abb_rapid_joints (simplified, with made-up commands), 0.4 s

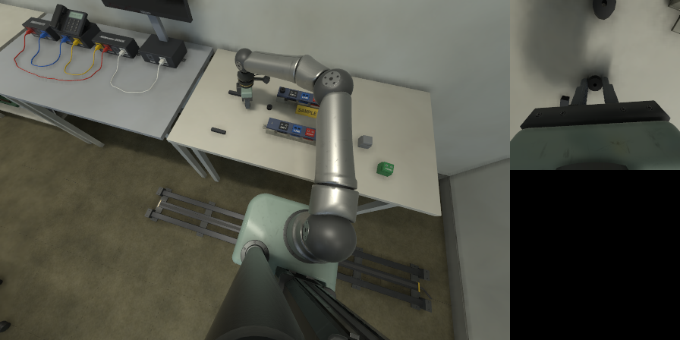R joints -6 75 65 69 -66 73 -41, 567 382 15, 0 0 -100, -94 -34 0, 26. Torso joints 503. Base. Camera -14 166 688, 35 11 -93, 29 -96 0
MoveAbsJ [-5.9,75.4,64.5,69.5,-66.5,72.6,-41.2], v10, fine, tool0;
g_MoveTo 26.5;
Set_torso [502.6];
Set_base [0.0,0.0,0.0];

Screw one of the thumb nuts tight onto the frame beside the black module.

MoveAbsJ [-5.9,75.1,64.6,69.5,-66.2,72.8,-41.2], v10, fine, tool0;
g_MoveTo 0.0;
Set_base [0.0,-0.1,0.0];
